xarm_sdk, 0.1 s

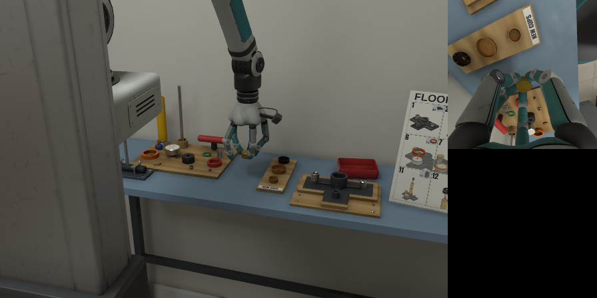R 584 -175 850, 0 0 -100, -20 98 0, 46, tips 0 -19 147, 20 -7 148, 31 42 147, -12 19 148, -19 -6 148. Base. Camera -592 -443 1356, 89 26 -38, 27 -96 -2
arm.set_servo_cartesian([583.6, -174.7, 850.3, 179.7, 0.1, -168.6])
arm.set_gripper_position(249)
arm.move_thumb(0.0, -19.1, 147.0)
arm.move_index(20.4, -6.6, 148.2)
arm.move_middle(30.7, 41.9, 146.8)
arm.move_ring(-12.5, 18.5, 148.2)
arm.move_little(-18.5, -6.0, 147.7)
base.move(0.0, 0.0, 0.0)

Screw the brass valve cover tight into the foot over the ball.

arm.set_servo_cartesian([580.9, -236.7, 853.8, 179.9, 0.2, -156.8])
arm.set_gripper_position(158)
arm.move_thumb(0.0, -18.0, 146.4)
arm.move_index(16.9, -5.5, 146.7)
arm.move_middle(27.7, 38.0, 146.8)
arm.move_ring(-10.6, 14.7, 146.4)
arm.move_little(-16.5, -5.4, 146.8)
base.move(0.0, -0.1, 0.0)
